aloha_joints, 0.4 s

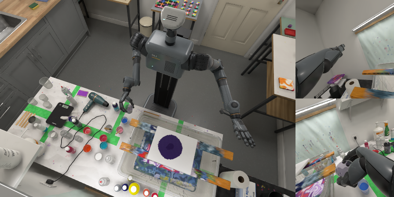R joints -38 25 -25 130 -15 -17 89, 418 -142 252, 47 73 -50, 86 -50 8, 47, tips 17 12 124, 26 75 125, 6 76 125, -15 73 121. L joints -46 29 33 110 -53 2 120, 363 611 356, 73 17 -67, -49 -55 -67, 28, tips 58 -103 74, 33 -143 97, 6 -153 101, -22 -144 97. Torso joints 801. Base. Camera 804 178 1365, -42 -18 -89, -41 91 1
[-0.805, 0.504, 0.584, 1.919, -0.934, 0.036, 2.086, 0.29, 0.058, -0.103, 0.074, 0.033, -0.143, 0.097, 0.006, -0.153, 0.101, -0.022, -0.144, 0.097, -0.670, 0.430, -0.438, 2.264, -0.265, -0.289, 1.561, 0.49, 0.017, 0.012, 0.124, 0.026, 0.075, 0.125, 0.006, 0.076, 0.125, -0.015, 0.073, 0.121, 0.801, 0.000, 0.000, 0.000]

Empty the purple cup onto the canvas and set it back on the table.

[-0.804, 0.504, 0.583, 1.919, -0.934, 0.035, 2.086, 0.30, 0.058, -0.103, 0.074, 0.033, -0.143, 0.097, 0.006, -0.153, 0.101, -0.022, -0.145, 0.097, -0.855, 0.076, -0.319, 1.995, -0.336, 0.027, 1.459, 0.34, 0.018, 0.025, 0.123, 0.025, 0.068, 0.124, 0.006, 0.071, 0.124, -0.015, 0.072, 0.121, 0.801, 0.000, 0.000, 0.000]
